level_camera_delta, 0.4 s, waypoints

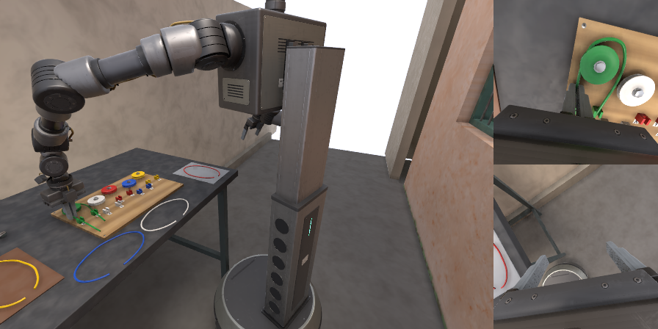R 26 415 1317, -30 91 30, 70 0 71, 110. L -624 523 685, -4 100 2, 45 0 89, 4. Base. Camera 1353, 1 42 91, 100 -1 0

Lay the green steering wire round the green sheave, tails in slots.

R500500500 L515500492500500498496 B500500500
